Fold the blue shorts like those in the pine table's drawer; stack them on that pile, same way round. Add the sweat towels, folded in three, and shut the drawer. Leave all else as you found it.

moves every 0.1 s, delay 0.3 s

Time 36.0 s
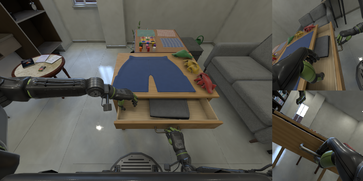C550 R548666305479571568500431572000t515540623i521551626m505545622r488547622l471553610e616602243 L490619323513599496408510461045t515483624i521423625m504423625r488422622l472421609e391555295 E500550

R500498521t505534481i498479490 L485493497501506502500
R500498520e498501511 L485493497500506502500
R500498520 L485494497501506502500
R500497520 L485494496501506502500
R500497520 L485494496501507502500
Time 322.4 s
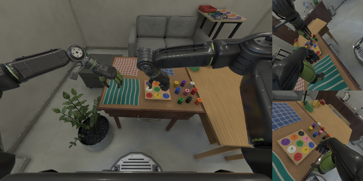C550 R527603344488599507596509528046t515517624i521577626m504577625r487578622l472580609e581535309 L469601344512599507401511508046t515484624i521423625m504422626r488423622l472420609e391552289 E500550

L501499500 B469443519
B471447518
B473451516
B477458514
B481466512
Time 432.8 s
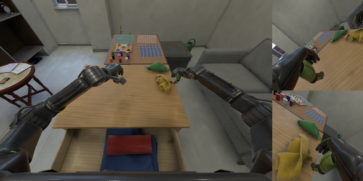C550 R570632386490599514500486599045t515517624i521577625m504577625r488577622l473580609e609581286 L475601361509594533474534410040t515481624i521426625m504425625r488425622l472424609e401592289 E500550

R499504499
R498504499
R498504500
R498504500
R498504499
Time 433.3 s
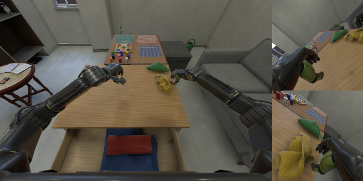C550 R570635386490599514500486599045t515517624i521577625m504577625r488577622l473580609e608582286 L475601361509594533474534410040t515481624i521426625m504425625r488425622l472424609e401592289 E500550

R498504499
R498505499
R497505499e498500502
R498503499
hold
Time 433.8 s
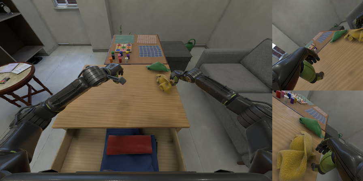C550 R569638386490599514500486599045t515517624i521577625m504577625r488577622l473580609e607583286 L475601361509594533474534410040t515481624i521426625m504425625r488425622l472424609e401592289 E500550

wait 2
Rt500505500i500495500m500495500r500495500l500496500
hold
Ri500495500m500495500r500495500l500496500
Rt500503500i500495500m500495500r500495500l500496500
Rt500503500i500495500m500495500r500495500l500496500
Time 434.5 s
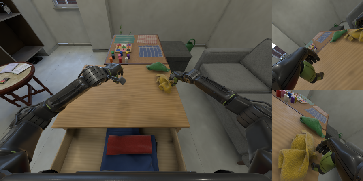C550 R568639386490599514500486599038t515520624i521573625m504574625r488574622l472576609e607583287 L475601361509594533474534410040t515481624i521426625m504425625r488425622l472424609e401592289 E500550

Ri500495500m500495500r500495500l500496500
Rt500503500i500495500m500495500r500494500l500495500
Rt500503500i500495500m500495500r500495500l500495500
Rt500503500i500495500m500495500r500494500l500495500
Rt500503500i500495500m500495500r500494500l500494500
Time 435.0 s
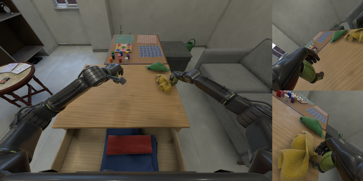C550 R569639386490599514500486599027t515524624i521566625m504566625r488566622l472570609e607583287 L475601361509594533474534410040t515481624i521426625m504425625r488425622l472424609e401592289 E500550

Rt500504500i500495500m500495500r500494500l500494500
Rt500504500i500495500m500495500r500494500l500494500
Rt500504500i500495500m500495500r500494500l500494500
Rt500504500i500494500m500495500r500494500l500494500
Rt500504500i500494500m500495500r500494500l501494500
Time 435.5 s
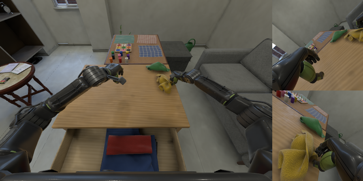C550 R569639386490599514500486599014t515529624i521558626m504558625r488557622l472561610e607583287 L475601361509594533474534410040t515481624i521426625m504425625r488425622l472424609e401592289 E500550

Rt500504500i500494499m500495499r500494499l501494500
Rt500505500i500494498m500494499l500494500
Rt500505500m500495500
Rt500506500
Rt501510497i500496498m500497498
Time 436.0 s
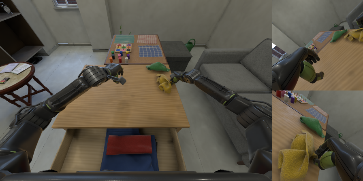C550 R569639386490599514500486599002t515534625i521550625m504551625r487547621l472551610e607583287 L475601361509594533474534410040t515481624i521426625m504425625r488425622l472424609e401592289 E500550

Rt502524490i499487495m501493495
Rt504536482i498480491m501489493
Rt504537481i496479490m501488493
Rt505532484i496479490
Rt506529485m501494497
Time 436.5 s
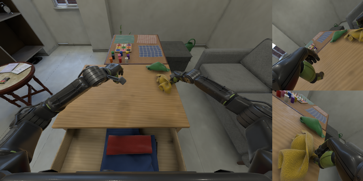C550 R568639386490599514500486599000t514541623i523550626m505547624r487547621l472549610e607583287 L475601361509594533474534410040t515481624i521426625m504425625r488425622l472424609e401592289 E500550

Rm501493497
Rt506529484i497478489
hold
hold
Ri497477489
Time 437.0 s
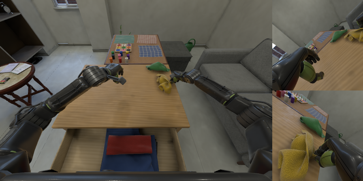C550 R569639386490599514500486599000t514544622i522551626m505545624r487547621l472549610e607583287 L475601361509594533474534410040t515481624i521426625m504425625r488425622l472424609e401592289 E500550

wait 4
R498493499 L498499498
R496486498 L497499496
R495478497500501501500 L495499493500499500500
R493473497 L493499492
R492471497500500500500 L493499492500499500500
R491472496 L493499493
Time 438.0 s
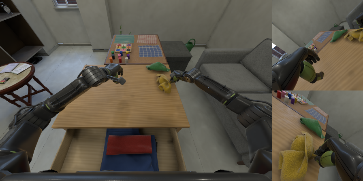C550 R567634386489598514500486599000t514544622i522551626m504545624r487547621l472549610e608582287 L474601359509594533475534409040t515481624i521426625m504425625r488425622l472424609e400592288 E500550

R491472496 L493498493
R490472496 L494498493
R489472495501499500500 L495499493
R488473494 L495500493500501499500
R488473494501498499500e500488505 L494500493501501499500
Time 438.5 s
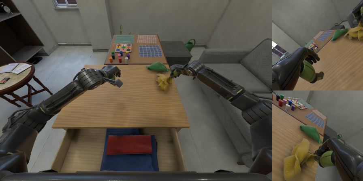C550 R563619384489598514500486599000t514544622i522551626m504545624r487547621l472549610e609577288 L471601356509594533476534409040t515481624i521426625m504425625r488425622l472424609e397592285 E500550

R487473494501498499500 L494499493501501500500
R487473494501498499500 L495498493501501500500
R486474494501498499500 L495499493501502500500
R486474493502497499500 L495499493
R486474493502497499500 L495499493501502499500
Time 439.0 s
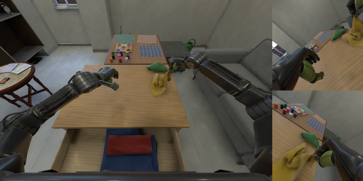C550 R556605382490598516497484599000t514544622i522551626m504545624r487547621l472549610e609572290 L468601353510593534474536410040t515481624i521426625m504425625r488425622l472424609e393592281 E500550

R486475493501498499500 L496499493
R485475493501498499500 L495500493501501500500
R485476492501497500500 L495499493501502500500
R485476492502497500500 L495499493501502500500
R485476492502497499500 L496499492
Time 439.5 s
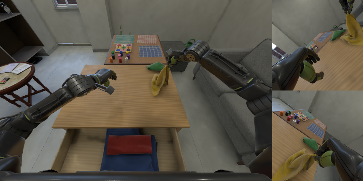C550 R549593379491598518493482598000t514544622i522551626m504545624r487547621l472549610e608568293 L466601350511593535472537411040t515481624i521426625m504425625r488425622l472424609e389591277 E500550

R484476492501497499500 L496499492501501499500
R483477491501497500500e495488507 L495499492501502499500
R482477491502497500500 L495499492501502500500
R483477490502497499500 L496499492502502500500
R483477491501497499500 L496499493502502499500
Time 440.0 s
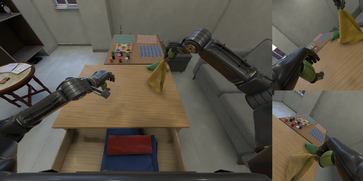C550 R541581376491598520487479597000t514544622i522551626m504545624r487547621l472549610e605563296 L463601347513592537470539413040t515481624i521426625m504425625r488425622l472424609e384589272 E500550

R482479491501497499500 L496499493501502499500
R482479490501497499500 L496499493501502499500
R481480490501497500500 L496499493501502500500
R481480490502497500500 L496499493501502500500
R480481490502498499500 L496499494502502499500
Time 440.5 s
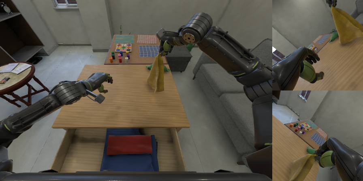C550 R531569371491597522482477596000t514544622i522551626m504545624r487547621l472549610e600557301 L461601343515591539467541415040t515481624i521426625m504425625r488425622l472424609e380587267 E500550

R480481491501498499500 L496499495502502499500
R481484491501498498500 L496499495501502499500
R484487492501498499500 L496499496501502499500
R487490494501499499500 L498500497501502500500
R492492496 L499499497501501500500
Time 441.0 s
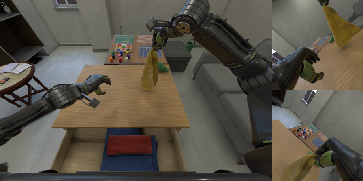C550 R521559367492597524477475594000t514544622i522551626m504545624r487547621l472549610e593552306 L459601340518590540464544418040t515481624i521426625m504425625r488425622l472424609e377584262 E500550

R496495497500499500500
hold
hold
hold
hold
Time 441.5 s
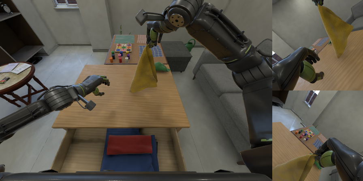C550 R515556365493597525475474593000t514544622i522551626m504545624r487547621l472549610e590550307 L458601339519589541463545419040t515481624i521426625m504425625r488425622l472424609e376582259 E500550

hold
R502499499 L501499499
L502499499
R502499499
hold
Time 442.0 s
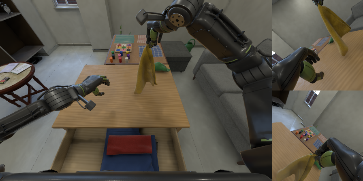C550 R515556365493597525475474593000t514544622i522551626m504545624r487547621l472549610e590550307 L458601339519589541463545419040t515481624i521426625m504425625r488425622l472424609e376582259 E500550

hold
hold
hold
hold
hold
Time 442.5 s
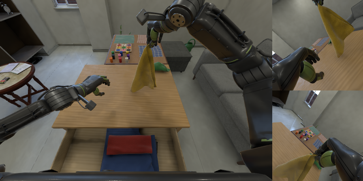C550 R516556365493597525475474593000t514544622i522551626m504545624r487547621l472549610e591550307 L458601339519589541463545419040t515481624i521426625m504425625r488425622l472424609e376583260 E500550

hold
hold
hold
hold
hold
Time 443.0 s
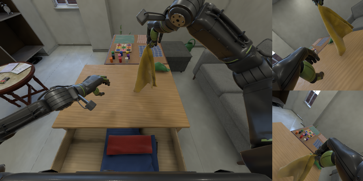C550 R516556365493597525475474593000t514544622i522551626m504545624r487547621l472549610e590550307 L458601339519589541463545419040t515481624i521426625m504425625r488425622l472424609e376583260 E500550

hold
hold
hold
hold
hold
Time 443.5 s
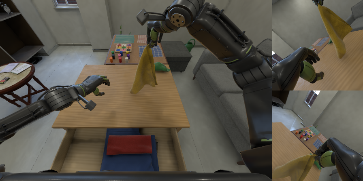C550 R516556365493597525475474593000t514544622i522551626m504545624r487547621l472549610e591550307 L458601339519589541463545419040t515481624i521426625m504425625r488425622l472424609e376583260 E500550

hold
hold
hold
hold
hold
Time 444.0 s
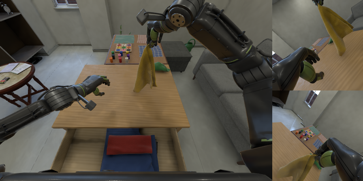C550 R516556365493597525475474593000t514544622i522551626m504545624r487547621l472549610e591550307 L458601339519589541463545419040t515481624i521426625m504425625r488425622l472424609e376583260 E500550

hold
hold
hold
hold
hold
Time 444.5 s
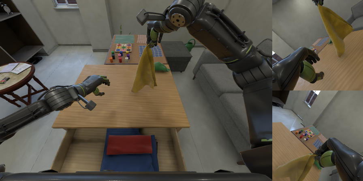C550 R516556365493597525475474593000t514544622i522551626m504545624r487547621l472549610e591550307 L458601339519589541463545419040t515481624i521426625m504425625r488425622l472424609e376583260 E500550

hold
hold
hold
hold
hold
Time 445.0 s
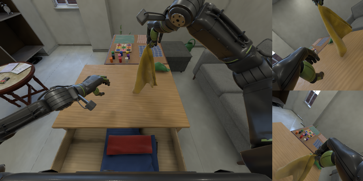C550 R516556365493597525475474593000t514544622i522551626m504545624r487547621l472549610e591550307 L458601339519589541463545419040t515481624i521426625m504425625r488425622l472424609e376583260 E500550

hold
hold
hold
hold
hold
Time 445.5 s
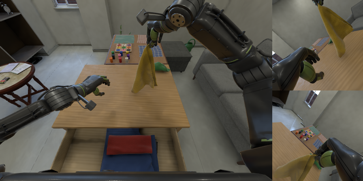C550 R516556365493597525475474593000t514544622i522551626m504545624r487547621l472549610e591550307 L458601339519589541463545419040t515481624i521426625m504425625r488425622l472424609e376583260 E500550

hold
hold
hold
hold
hold
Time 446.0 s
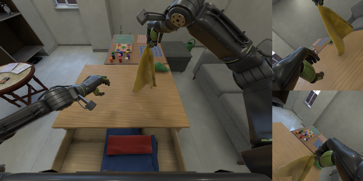C550 R516556365493597525475474593000t514544622i522551626m504545624r487547621l472549610e591550307 L458601339519589541463545419040t515481624i521426625m504425625r488425622l472424609e376583260 E500550

hold
hold
hold
hold
hold
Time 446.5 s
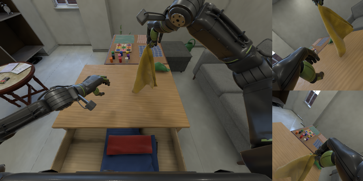C550 R516556365493597525475474593000t514544622i522551626m504545624r487547621l472549610e591550307 L458601339519589541463545419040t515481624i521426625m504425625r488425622l472424609e376583260 E500550

hold
hold
hold
hold
hold
